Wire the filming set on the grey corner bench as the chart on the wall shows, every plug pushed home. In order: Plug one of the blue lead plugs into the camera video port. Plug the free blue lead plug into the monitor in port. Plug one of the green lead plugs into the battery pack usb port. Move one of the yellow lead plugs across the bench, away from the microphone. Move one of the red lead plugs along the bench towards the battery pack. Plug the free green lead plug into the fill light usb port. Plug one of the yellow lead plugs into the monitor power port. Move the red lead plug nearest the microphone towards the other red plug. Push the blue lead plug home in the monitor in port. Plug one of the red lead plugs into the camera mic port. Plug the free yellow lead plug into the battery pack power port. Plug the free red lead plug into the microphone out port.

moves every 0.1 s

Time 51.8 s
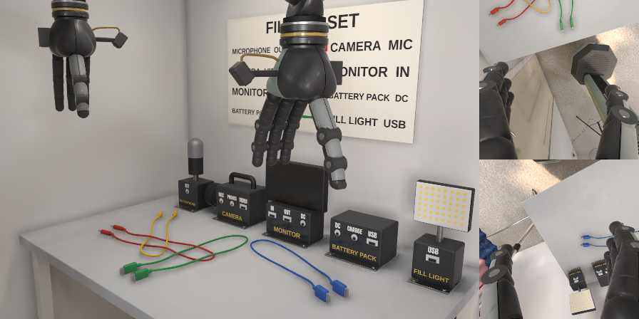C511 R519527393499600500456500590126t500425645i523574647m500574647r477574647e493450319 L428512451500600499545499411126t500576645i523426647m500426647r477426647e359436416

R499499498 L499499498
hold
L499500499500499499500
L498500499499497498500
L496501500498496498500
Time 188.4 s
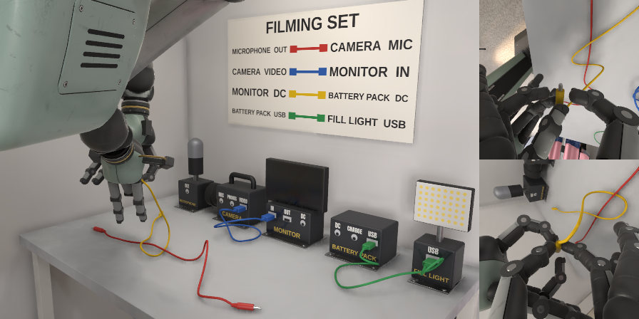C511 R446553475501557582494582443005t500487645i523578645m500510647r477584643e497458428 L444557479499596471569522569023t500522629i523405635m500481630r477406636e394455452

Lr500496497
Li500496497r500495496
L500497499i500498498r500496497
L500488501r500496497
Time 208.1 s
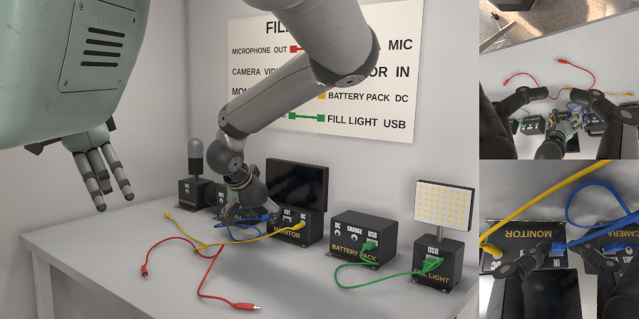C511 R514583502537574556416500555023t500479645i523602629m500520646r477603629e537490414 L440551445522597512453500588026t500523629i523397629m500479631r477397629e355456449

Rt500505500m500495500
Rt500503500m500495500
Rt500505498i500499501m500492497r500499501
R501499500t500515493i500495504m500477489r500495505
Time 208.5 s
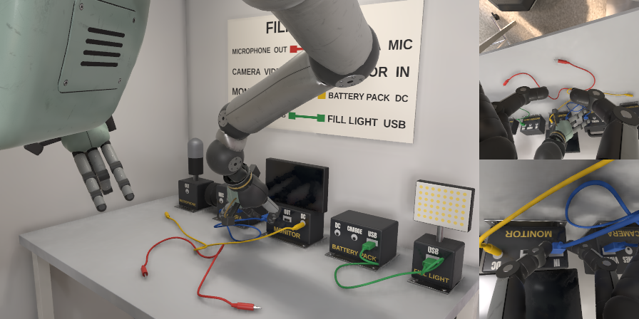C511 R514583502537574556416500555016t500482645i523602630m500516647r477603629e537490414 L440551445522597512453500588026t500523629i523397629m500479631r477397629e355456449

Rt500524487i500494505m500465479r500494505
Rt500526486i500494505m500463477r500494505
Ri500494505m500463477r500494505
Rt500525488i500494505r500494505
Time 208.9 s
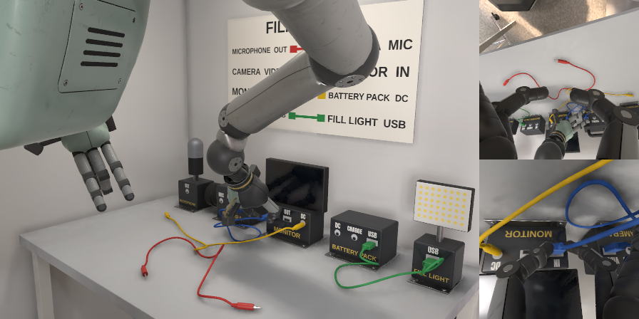C511 R514583502537574556416500555013t500484644i523595636m500515646r477596635e537490414 L440551445522597512453500588026t500523629i523397629m500479631r477397629e355456449

Ri500493505r500493505
Ri500493504
R502499500
R504499502i500494504r500496503
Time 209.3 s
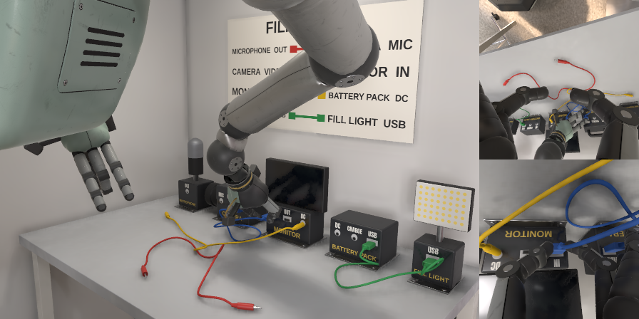C511 R514583502536574556416500554014t500484644i523587640m500515646r477589640e537490414 L440551445522597512453500588026t500523629i523397629m500479631r477397629e355456449

R505499503i500493504r500495503
R506498504
R507498505i500498501r500499500
R508499506i500498501r500499500
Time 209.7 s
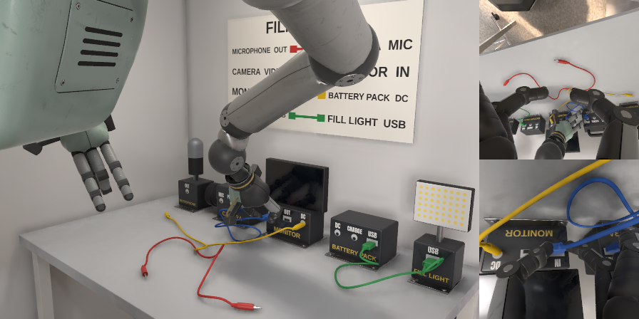C511 R514583502536575556416500554013t500484644i523581644m500515646r477585642e537490414 L439551444523597512453500588026t500523629i523397629m500479631r477397629e355456449

R507499506501501500500r500498501
Rm500463478r500496502
R507499506
hold
Ri500499500r500497501
R504499503e498497502
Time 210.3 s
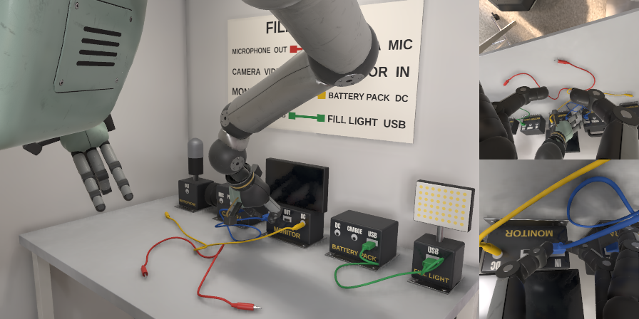C511 R515583502536575556416500554013t500484644i523580645m500515646r477581644e537490414 L439551444523597512453500588026t500523629i523397629m500479631r477397629e355456449

R502499500
R499499498i500498500r500498501
R498499495
R498499495
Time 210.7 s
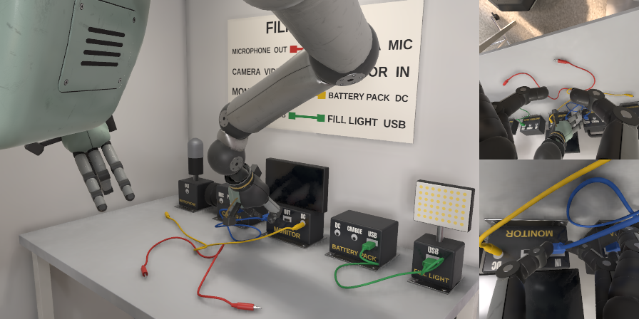C511 R514583502537574556416500555013t500484644i523577645m500515646r477578645e537489415 L440551445522597512453500588026t500523629i523397629m500479631r477397629e355456449

Rt500523489m500466481
R498499496t500524488m500464479
Rt500525487m500463477
Rt500519491m500471485
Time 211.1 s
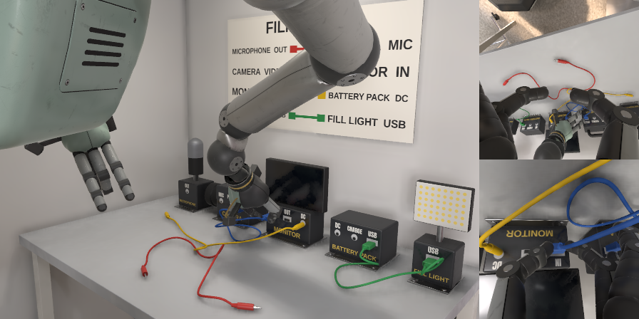C511 R514583502537574556417500555014t500484644i523577645m500515646r477577645e537490415 L440551445522597512453500588026t500523629i523397629m500479631r477397629e355456449

Rt500507497m500489496
R499499497t500499500m500500501
Rm500501500
R499499498t500499500
R499499498t500499500m500500499
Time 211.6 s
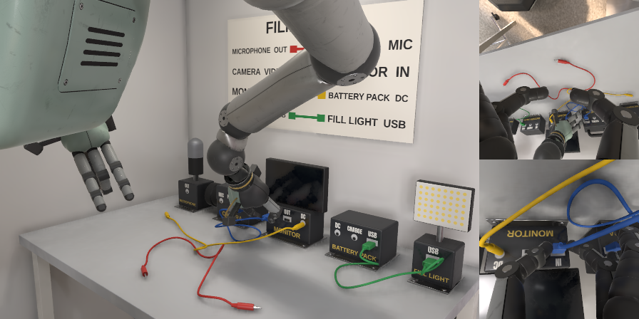C511 R514583501537574556416500555018t500482644i523577645m500518647r477577645e537489414 L440551444522597512453500588026t500523629i523397629m500479631r477397629e355456449

R498496497t500497500i500503499m500502499r500503499
R493488491t500493500i500510495m500506499r500510495
R488479486t500497500i500516492m500502500r500514492
R485471481t500495500i500516490m500504500r500514492
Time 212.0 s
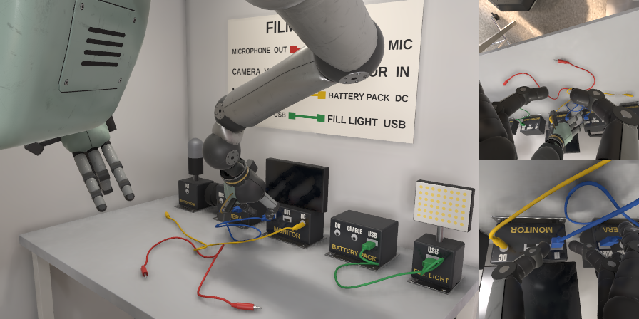C511 R512580499536574556416500555025t500478644i523583642m500521646r477583643e539488414 L440551445522597512453500588026t500523629i523397629m500479631r477397629e355456449

R483465479t500494501i500514490m500505501r500513491e501492502
R481461478i500510492r500511492e498489505
R482462480t500496500i500506495r500505496e494486508
R490476488t500498500i500503498e493489507
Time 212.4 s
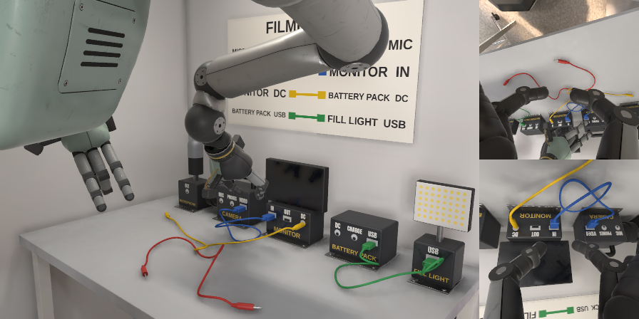C511 R504563490536574557416499554035t500473645i523600631m500526647r477598633e539484415 L440551444522597512453500588026t500523629i523397629m500479631r477397629e355456449

R496490495i500502499r500504496
Ri500502499
Rr500503497
hold
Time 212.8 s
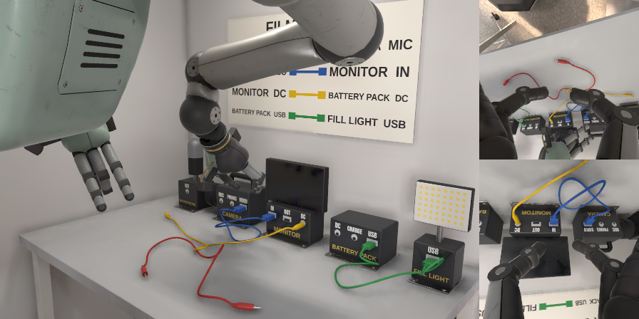C511 R503561489537574556416500555036t500472645i523603629m500526647r477599633e538483416 L440551445522597512453500588026t500523629i523397629m500479631r477397629e355456449

hold
Lt500501502m500498502
Lt500512512m500487511
Lt500530517m500468517
Lt500543514m500459514
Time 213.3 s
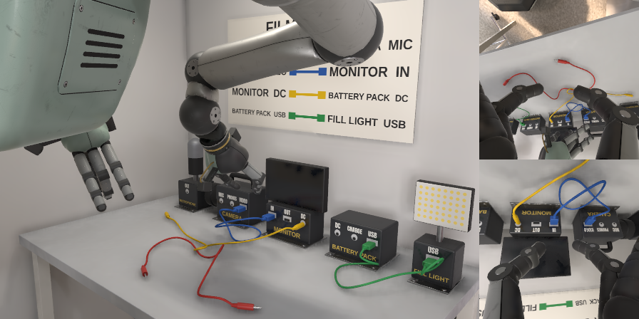C511 R503561489537574556416500555036t500472645i523603629m500526647r477599632e538483416 L440551445522597512453500588049t500533640i523397629m500466642r477397629e355456449

Lt500542506m500464506
Lt500525500m500476499
Lt500514497m500487498
hold
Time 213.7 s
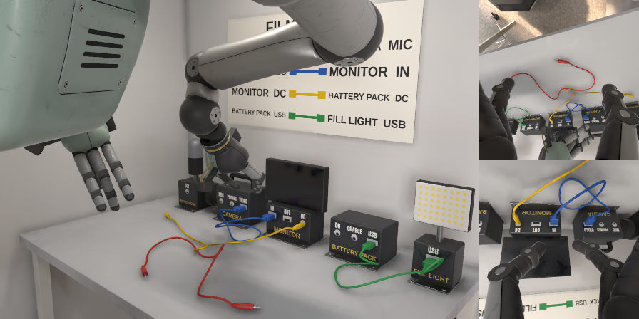C511 R503561489537574556416500555036t500472645i523603629m500526647r477599632e538483416 L440551445522597512453500588126t500572646i523397629m500428647r477397629e355456449

hold
Rt500497501m500503501r500504496
Rt500486504m500514503 Lt500502500
Rt500473504m500531503
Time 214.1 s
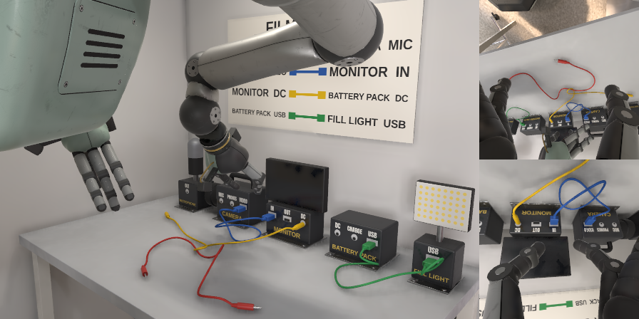C511 R503561489537574556416500555043t500469646i523603629m500530648r477599632e538483416 L440551445522597512453500588126t500575645i523397629m500425647r477397629e355456449

Rt500462501m500537500
Rt500465498m500535497
Rt500476496
Rt500485496
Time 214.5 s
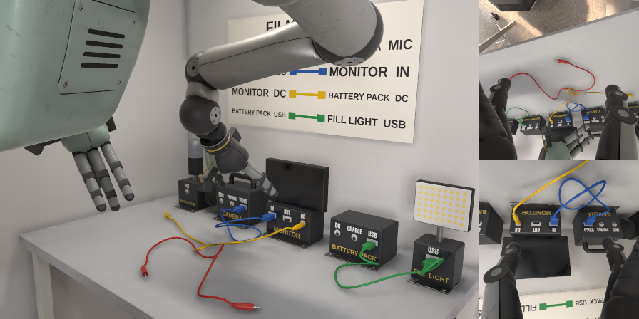C511 R503561489537574556416500555116t500434648i523603629m500568649r477599632e538483416 L440551445522597512453500588126t500576645i523397629m500425647r477397629e355456449

Rt500492497
Rt500496498
B500501497
B498505487
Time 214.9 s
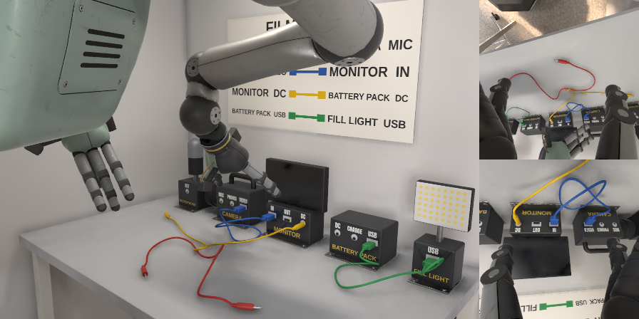C511 R503561489537574556416500555126t500425645i523603629m500574647r477599632e538483416 L440551445522597512453500588126t500576645i523397629m500425647r477397629e355456449

B496511473
B495516458
B494520446
B492524437
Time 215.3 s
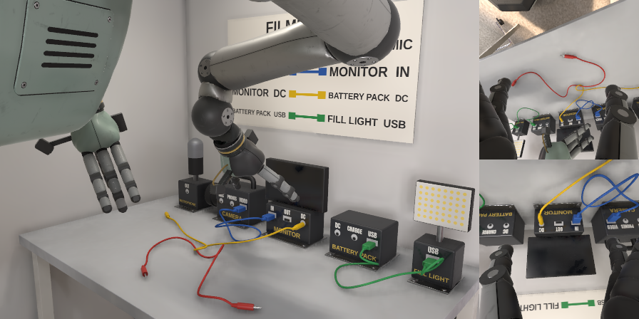C511 R512561481542574552422500563126t500425645i523603629m500574647r477599632e540483403 L445551443523597510462500592126t500576645i523397629m500425647r477397629e363456457

B492526432
B492527429
B492527427
B492525432
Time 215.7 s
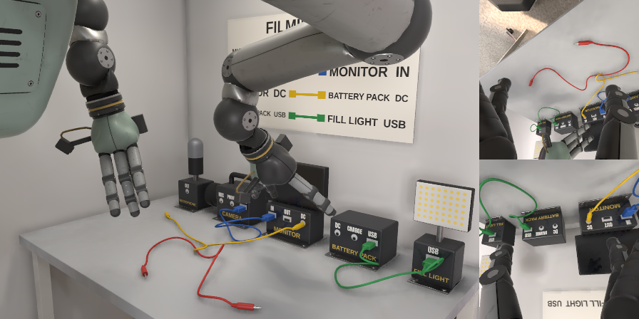C511 R530561459553574541439500579126t500425645i523603629m500574647r477599632e540483379 L456551438525597504485500599126t500576645i523397629m500425647r477397629e378456470

B493523438
B494520447
B495516457
B496511472
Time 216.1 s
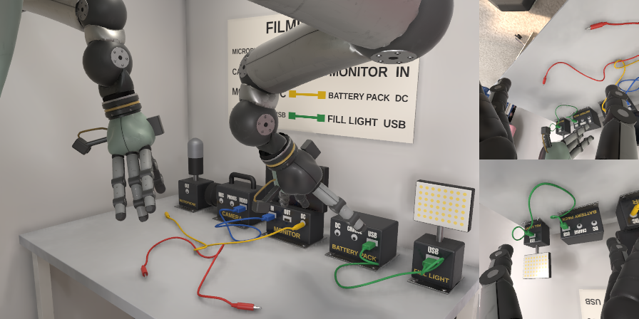C511 R540561442559574532453500588126t500425645i523603629m500574647r477599632e536483361 L463551433525597500501500600126t500576645i523397629m500425647r477397629e391456477

B498505486
hold
hold
hold
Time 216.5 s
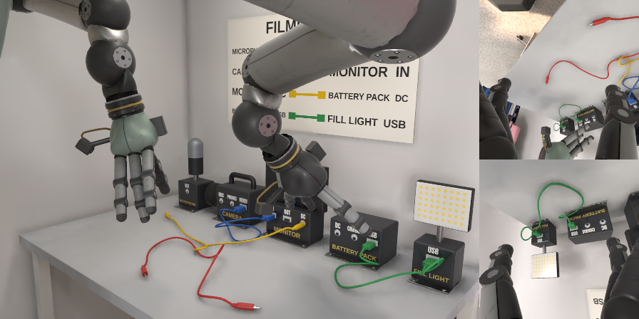C511 R541561439560574530455500589126t500425645i523603629m500574647r477599632e535483358 L464551432525597499504500600126t500576645i523397629m500425647r477397629e393456478

hold
hold
R494501496496491499500t500501500m500499499r500504497 L499497520t500499500m500501500
R490503493493482499500t500505500m500496499 L500496542t500495500m500505500
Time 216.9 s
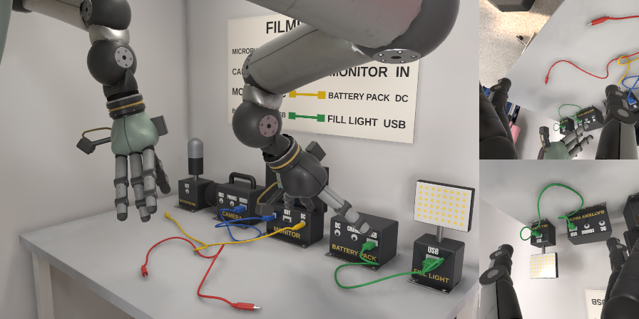C511 R541561439559574531453501588126t500425645i523603629m500574647r477599632e536482357 L464551433525597499504500600126t500576645i523397629m500425647r477397629e391456478

R488504493492480499500t500508500m500493499 L499495550t500492500m500508500
R488504493492479499500t500510500m500491500 L499494551t500490500m500510500
R489504493492479499500t500511500m500490500 L500494550t500490499m500510499
R489504492491479499500t500509500m500489500 L500495546500500500500t500491499m500510499e486496500
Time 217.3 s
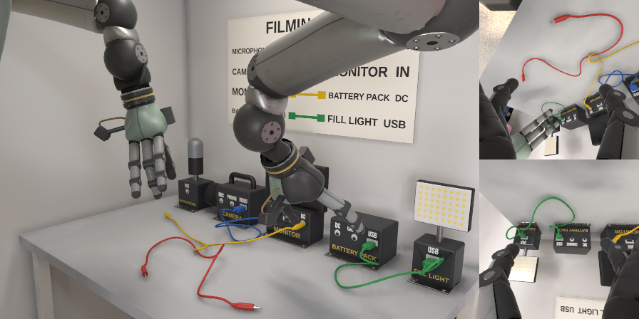C511 R535563436548578539426513566110t500435645i523603629m500563647r477603629e540480349 L464549458525597499504500600110t500565645i523397629m500437647r477397629e378456480

R489504493492479499500t500507500m500489500 L500497528t500493500m500510500
R489504493492479499500t500506500m500489500e506490490 Lt500494500m500511500
R489504492492479499500t500506500m500489500 Lt500494500m500511500
R489503492491479499500t500506499m500488497 Lt500493500m500512500
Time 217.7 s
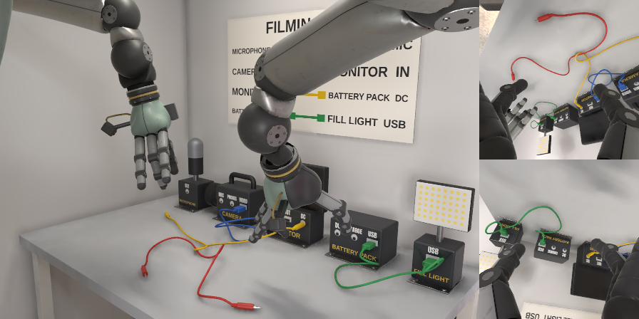C511 R531565434538582542411520541092t500442646i523603629m500552647r477603629e543476345 L464548466525597498504501600092t500558645i523397629m500448647r477397629e376455479

R489504493491480499500t500507499m500488492 Lt500492499m500512500
R489504494492479499500t500508499m500488488 Lt500492499m500512500
R489504494492479499500t500509499m500490487 Lt500491500m500512500
R488504494492479498500t500509495m500490491 Lt500491500m500512500
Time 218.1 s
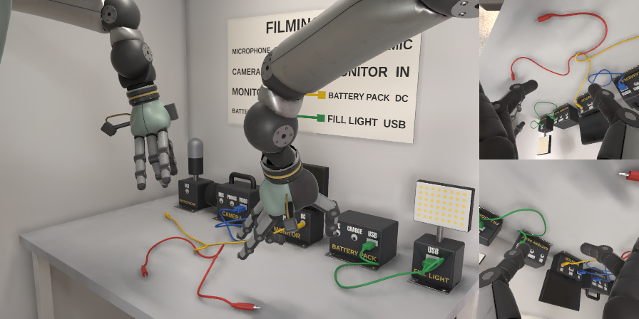C511 R525568431525588541403525504065t500451645i523603629m500534635r477603629e544473343 L464548466525597499504500600068t500549645i523397629m500464646r477397629e376455479

R488504493491479499500t500509492m500490495 Lt500491500m500512500
R488504493491480499500t500509490m500490499e499491506 Lt500491500m500510500
R489503494492479499500t500510488m500495500 Lt500491500m500505500
R489504495492479499500t500510491m500495500 Lt500490500m500503500
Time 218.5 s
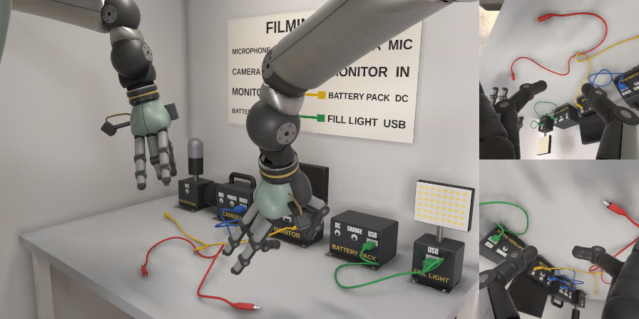C511 R520569429516592537407526475044t500462636i523603629m500524631r477603629e544470344 L464548466525597499504500600048t500541645i523397629m500475647r477397629e376455479

R489504494491479499500t500509495 Lt500488500
R489504494491480498500t500507498 Lt500488500
R489504494492480498500t500506500 Lt500498499i500501501m500504499
R488504493491479499500t500506500 Lt500494498i500503503m500512496r500504503
